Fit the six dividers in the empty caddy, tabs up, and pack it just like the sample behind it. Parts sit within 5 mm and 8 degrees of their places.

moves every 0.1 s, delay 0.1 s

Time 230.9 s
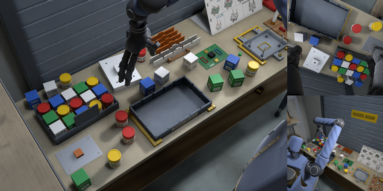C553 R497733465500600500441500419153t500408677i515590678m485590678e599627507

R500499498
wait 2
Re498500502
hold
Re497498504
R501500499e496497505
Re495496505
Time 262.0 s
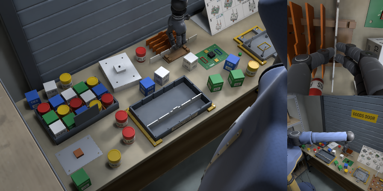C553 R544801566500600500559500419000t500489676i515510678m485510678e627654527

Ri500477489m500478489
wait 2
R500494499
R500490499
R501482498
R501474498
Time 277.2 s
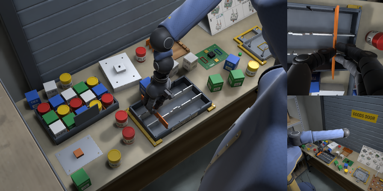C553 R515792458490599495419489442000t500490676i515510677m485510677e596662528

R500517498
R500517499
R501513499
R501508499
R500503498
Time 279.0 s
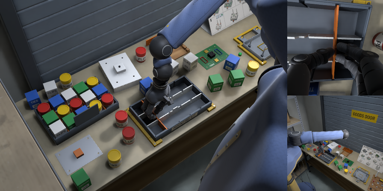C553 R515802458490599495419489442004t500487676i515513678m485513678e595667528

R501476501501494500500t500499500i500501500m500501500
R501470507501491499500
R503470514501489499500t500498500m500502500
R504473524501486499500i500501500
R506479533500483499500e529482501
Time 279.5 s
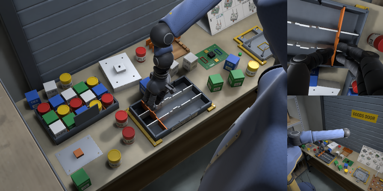C553 R516789463491599495429490430006t500485676i515514678m485514678e599660529

R507486542501482499500
R508493549501482499500
R508497552501482499500
R508498552502482499500e521495498
R509499552502482499500e517495498
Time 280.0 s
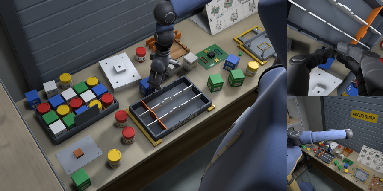C553 R520784489495600493456492411007t500485676i515514678m485515678e615654529

R509499552502482499500e515495499
R509498551502482500500e513495498
R509497552503482500500
R509497552503482500500
R509500551502482500500
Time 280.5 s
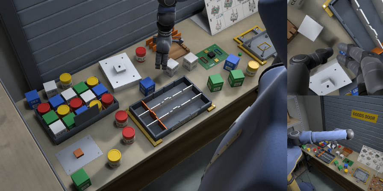C553 R525784518499600494488494401008t500485676i515514678m485515678e623650528

R508498552503482500500
R509498552503482500500
R509498552503482500500e497495501
R509499551503482500500
R508499551503482500500
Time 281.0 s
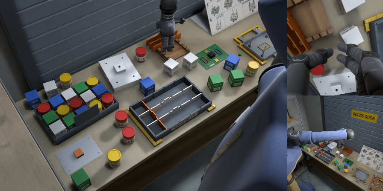C553 R530784547500600497522497403008t500485676i515514678m485515678e625649527

R509502550502482500500
R508505547502483501500
R507507541503485501500e486500502
R506508532503487501500
R504507523502490500500
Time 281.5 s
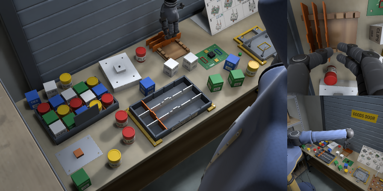C553 R534787573500600499551499414008t500485676i515514678m485515678e621649528

R503506513502494500500
R501503506501497500500
R501501501501498500500
hold
hold
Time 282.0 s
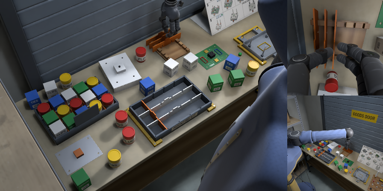C553 R535790579500600500559500419008t500485676i515514678m485515678e617650528

hold
R500505499
R500513499
R501518499
R501519498
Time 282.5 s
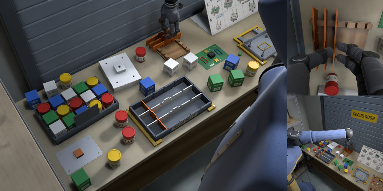C553 R535794579500600500559500419008t500485676i515514678m485515678e616651528

R500514498
R501509498
hold
hold
hold
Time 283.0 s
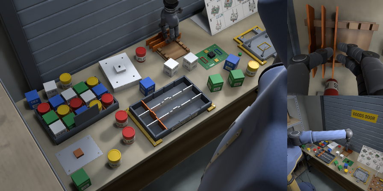C553 R535801579500600500559500419008t500485676i515514678m485515678e614654529

Rt500503500i500497500m500496500
Ri500496500m500495500
Rt500504500i500496500
Rt500504500i500496500m500495500
Rt500499500i500499500m500500499
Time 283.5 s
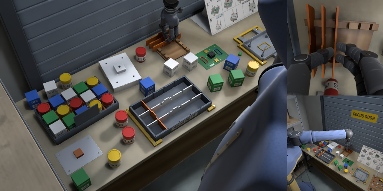C553 R535801579500600500559500419002t500487676i515511678m485511678e614654529

Rt500509496i500492497m500492496
Rt500520489i500484492m500483492
Rt500528484i500478489m500477489
hold
hold
R500495499
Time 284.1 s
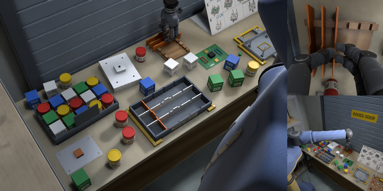C553 R535801579500600500559500419000t500489675i515509677m485509677e614654529

R500491499
R500483498
R500475498
R500467496500502500500
R501463492500503500500
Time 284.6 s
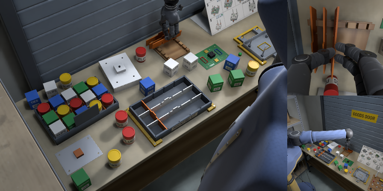C553 R535795579500600500559500419000t500489675i515509677m485509677e616652528

R500464486500505500500e510487498
R499470479499508499500
R498479471498511499500
R498488464498514499500
R498494459498517499500
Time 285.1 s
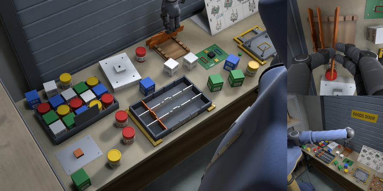C553 R535779570500600500548500412000t500489675i515509677m485509677e624646527

R498497455498518499500
R497498454498518500500
R497499454498518500500e505501499
R498499454498518500500
R497498454498518500500
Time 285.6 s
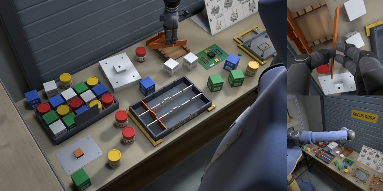C553 R533777549500600498521498402000t500489675i515509677m485509677e630647526

R498499454498518500500
R497499454498518500500
R498499454497518500500
R497498455497518500500e500502501
R498499454498518500500e499500501
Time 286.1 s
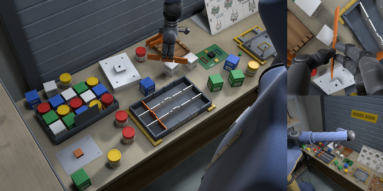C553 R532778525499600496487496401000t500489675i515509677m485509677e632649526

R497499454498518500500
R498499454498518500500
R498499454498518501500
R498499455498518501500
R498500455498518501500e492503501
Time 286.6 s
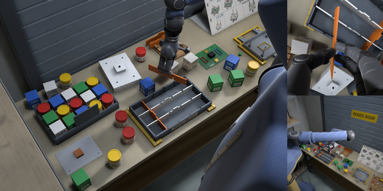C553 R530778498496600494451493413000t500489675i515509677m485509677e630650526

R498503455498518501500e490501502
R498506456498518501500e488504502
R498509460499516501500
R499512467499513500500
R499513474499509500500
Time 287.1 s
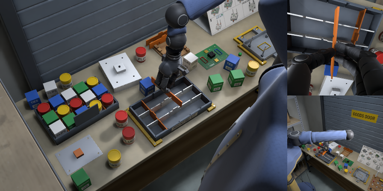C553 R528781476492600494426490434000t500489675i515509677m485509677e622652528

R499513481499506501500
R500509488
R501506494500501500500
R500502497500501500500
hold
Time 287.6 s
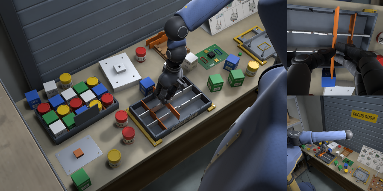C553 R528787467491599494419490442000t500489675i515509677m485509677e616657528

hold
hold
R501501499500499501500i500478489m500479490
R501503499499498502500
R501505499499498502500
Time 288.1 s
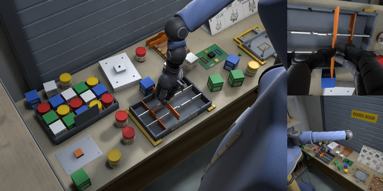C553 R528788467490599494420489442000t500489675i515509677m485509677e616657528

R501507499
R501508499
R500508498
R500511498
R500515499
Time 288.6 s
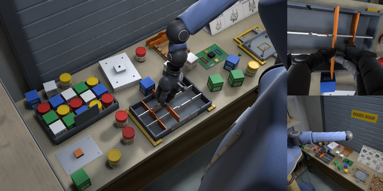C553 R528793467489599493421487441000t500489675i515509677m485509677e617659528

R500517499e497506500
R500516499e497505500
R500511499
R500507499
hold
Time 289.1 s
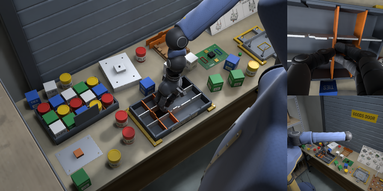C553 R528801467489599493421487441000t500489675i515509677m485509677e615662528

hold
hold
Rt500513494i500489495m500489495
R500499499t500499500i500499500m500499500
Rt500499500i500501500m500501500
Rt500498500i500502500m500502500
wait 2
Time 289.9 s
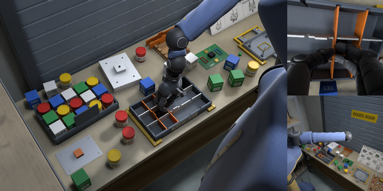C553 R528802467489599493421487441002t500487675i515511678m485511678e615663528

R501495498
R501491498500499500500
R500484499500497500500
R500477501501495500500
R500472507501492500500t500501499
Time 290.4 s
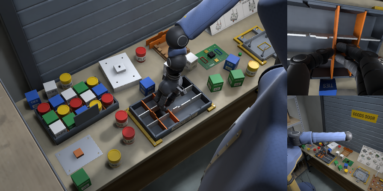C553 R528799467489599493422487439003t500486675i515512678m485511678e616661528

R501471514501489499500
R501475524501486499500e516483499
R500480532501483498500
R500486541501482498500t500500501i500501500m500502500
R501493547502482499500t500498501i500502500m500503500
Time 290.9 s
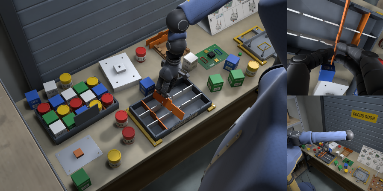C553 R528786476491599492435488425002t500487674i515512678m485511678e623654528

R501496550502483499500t500498501
R502498551502483499500t500498501
R501498551502482499500e502495500
R501498551502482500500t500499501e500495501
R500498551503482500500e499497500
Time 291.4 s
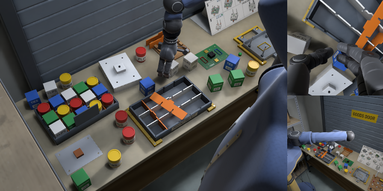C553 R529784506497600492466491406007t500485676i515514678m485514678e628651527

R501499551503482500500i500501500e497498500
R501498551503482500500e494496501
R501498551503482500500
R501498551503482500500
R501498550503482500500
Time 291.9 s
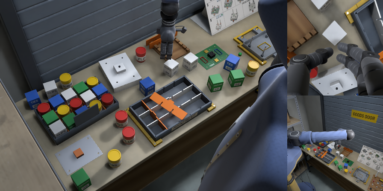C553 R529784534499600494500494400008t500484677i515514678m485514678e627649527

R502498550503482500500
R502499551503482500500e483497503
R501500550503483501500e481497502
R501501549503483501500
R502505545503483501500
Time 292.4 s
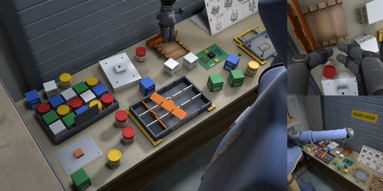C553 R530784563501600496533496406008t500484677i515515678m485514678e620648528

R501507539503485501500
R501508530503488500500
R500508521503490500500
R501506512502494500500
R501503506501497501500
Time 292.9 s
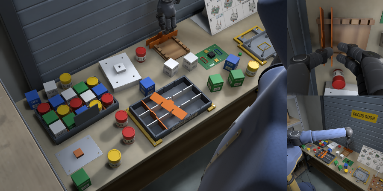C553 R531789583500600499556499417008t500484677i515515678m485514678e611649529

R500501501
hold
hold
hold
R500505498
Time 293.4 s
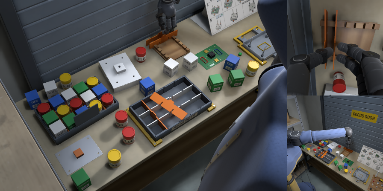C553 R531791585500600500558500419008t500484677i515515678m485514678e610650529

R500512497
R501517497
R501518498e490517501
R501515498e492517500
R501509499
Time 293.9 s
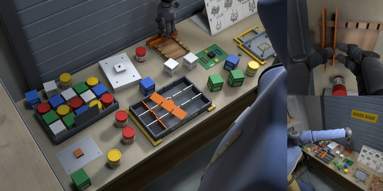C553 R531798584500600500558500419008t500484677i515515678m485514678e608654529

R501503499501500500500
hold
hold
Rt500504500i500497500m500497500
Rt500505500i500496500m500496500
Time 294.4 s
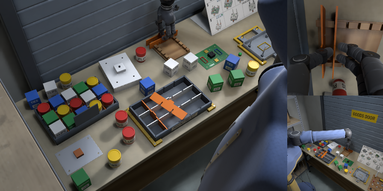C553 R531801584500600500558500419008t500484677i515515678m485514678e607656529

Rt500505500
Rt500502500i500496500m500496500
Rt500505498i500497499m500497499
Rt500516492i500489495m500489495
Rt500526485i500481490m500481490
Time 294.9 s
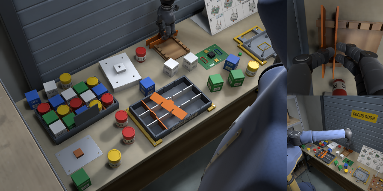C553 R531801584500600500558500419001t500488677i515511678m485511678e608656529

Rt500528483i500479489m500478489
Ri500479490
hold
Rt500527485
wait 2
R500495498
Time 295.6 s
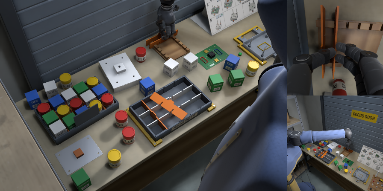C553 R531801584500600500558500419000t500490675i515510677m485510677e607656529

R500490498
R500482499
R501474498
R501467496500501500500
R501464492499502500500
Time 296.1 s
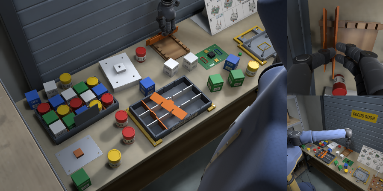C553 R531795585500600501558501419000t500491675i515510677m485510677e610653529

R501465487499505500500
R502470480499508499500
R503479471499511499500
R503486465499514499500
R504493460498516499500e512499498
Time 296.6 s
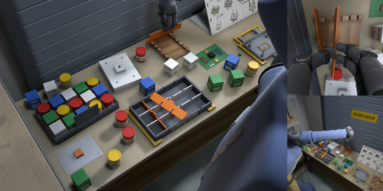C553 R532778574500600500546500411000t500491675i515510677m485510677e620648528

R504498457498518499500
R504499456498518499500
R505499455497518500500
R504498455497518500500
R505499455497518500500
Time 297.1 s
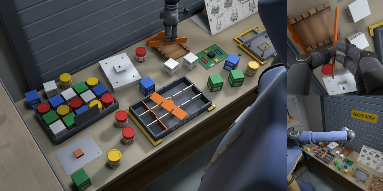C553 R533777554500600498518498402000t500491675i515510677m485510677e630649527

R504499456498518500500
R504499456498518500500e510501498
R505499456497518500500
R505499456497518500500
R505499455498519500500
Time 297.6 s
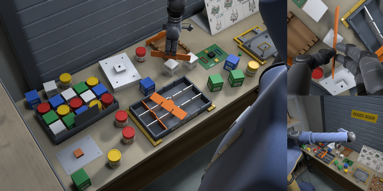C553 R536778528498600495480495402000t500491675i515510677m485510677e637650525

R504498456498519500500
R505498456498518501500
R505499455498518501500
R505500455497518501500
R504501456498518501500
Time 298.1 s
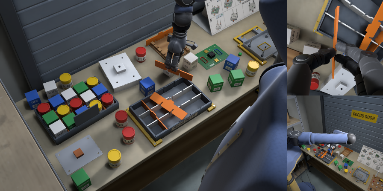C553 R538778505495600494448492415000t500491675i515510677m485510677e642652524

R505503457498518501500e502501499
R504505458498517501500
R504509462498515501500
R504513467499513500500
R503513475499509500500
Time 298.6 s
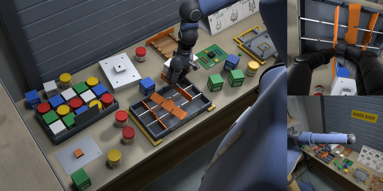C553 R540781485491599493426489434000t500491675i515510677m485510677e641654524

R502512481499506501500
R502509488499504501500
R501506494
hold
Rt500526485i500478489m500478488
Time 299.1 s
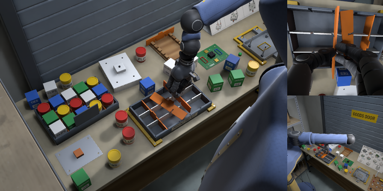C553 R541787477490599493419488443000t500491675i515510677m485510677e638657524

hold
hold
R501503498501500500500
R501508498502499500500
R501510499
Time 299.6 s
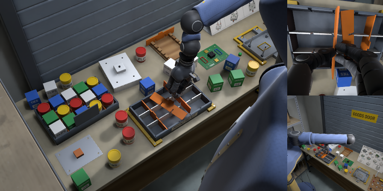C553 R541788477490599494419488442000t500490675i515510677m485510677e638657524

R500510499501500500500
R500513499
R501516498e495503501
R500517499
R500516500
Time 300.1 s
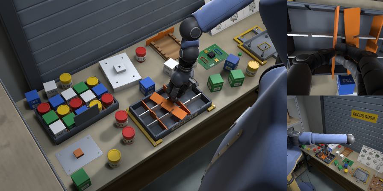C553 R541797477490599495419489442000t500490675i515510677m485510677e634659525

R500513499
R500508498
R500503498
hold
hold
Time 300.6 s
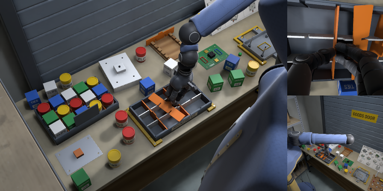C553 R541802477490599495419489442000t500490675i515510677m485510677e632661526

Rt500525487i500479490m500479490
R501499499t500512495i500490496m500490496
R501498499t500499500i500500501m500500501
Rt500499500i500502500m500501500
Rt500498499i500502499m500502499
R500499498t500499499
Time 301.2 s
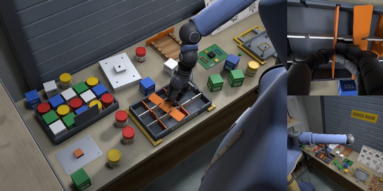C553 R541802477490599495419489442001t500488676i515511678m485511678e632661525

Ri500501500
hold
hold
Rt500496500i500503500m500504500
R501498499t500495501i500504500m500505501
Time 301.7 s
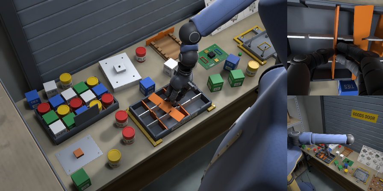C553 R541802477490599495419489442004t500487675i515513677m485513677e632661526

Rt500495501m500504501
R500498498t500497501i500503501
Rm500501501
Rt500499500
Rt500499500
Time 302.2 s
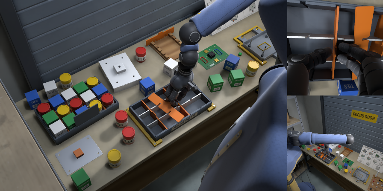C553 R541802477490599495419489442014t500481676i515518678m485518678e632661525

hold
R500497499t500496500i500504500m500504500
R500493499t500487500i500513500m500512500
R500487498t500480500i500520500m500520500
R498483497501499499500t500482500i500519500m500519500
R494482495502498497500i500512500
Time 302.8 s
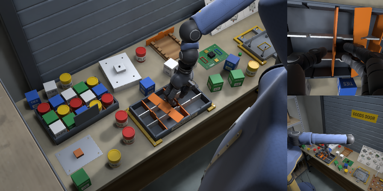C553 R541798477490599495419489442044t500466677i515532678m485532678e633660525

R487486491503497494500t500495500
R482492489504495491500e440496508
R480495488506494489500e428496508
R480495487506494489500e427499503
R481495486506494489500
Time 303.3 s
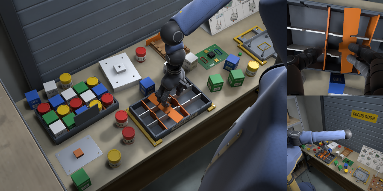C553 R534793473502600501423502436060t500458677i515540678m485540678e610658529

R483496487507494490500
R486500490506495492500e442499494
R491504493503497495500e462498494
R496503496e481496496
Re495499499
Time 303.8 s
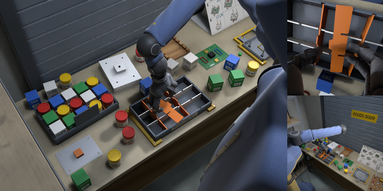C553 R526794468517598511431519430060t500458677i515540678m485541678e578658527

R501499499501500500500
hold
hold
R500502498499501501500t500501500i500499500m500499500
R502506498499502502500t500505499i500496499m500496499
